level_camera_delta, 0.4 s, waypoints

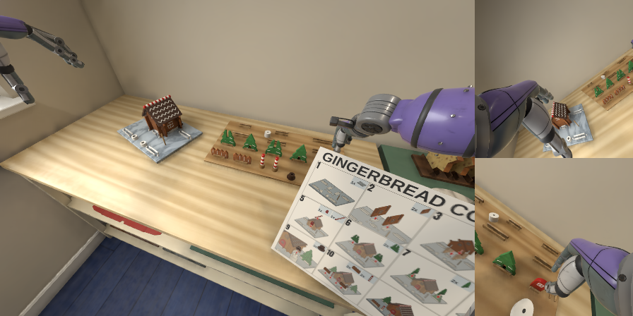R 339 406 449, 0 100 0, 32 0 95, 13, tips 15 27 125, 15 66 125, 6 44 74, -10 40 66. L -376 138 364, 11 97 24, -40 26 -88, 96, tips 15 12 123, 21 -106 124, 4 -106 125, -13 -107 122. Base. Camera 512, 0 71 70, 100 0 0

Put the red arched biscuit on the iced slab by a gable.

R498538501500500500498t500503500i500498500m500500499r500500500 L500500500 B500500500
